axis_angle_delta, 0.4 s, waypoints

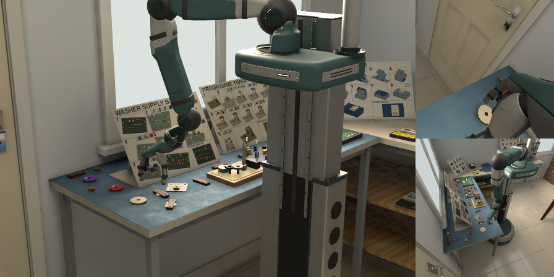R 287 -319 894, 16 6 -99, 32 -95 0, 44, tips 15 6 125, 15 87 126, 6 44 74. Base. Camera 1470 1121 1625, -67 -67 -31, -71 71 -1

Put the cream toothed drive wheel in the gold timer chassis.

position: -0.4 0.0 0.1; rotation: 0.11 -0.99 0.08 0.4; gripper: 4.5; thumb: 0.0 0.0 0.0; index: 0.0 0.0 0.0; middle: 0.0 0.0 0.0
base: -7.7 0.0 0.0
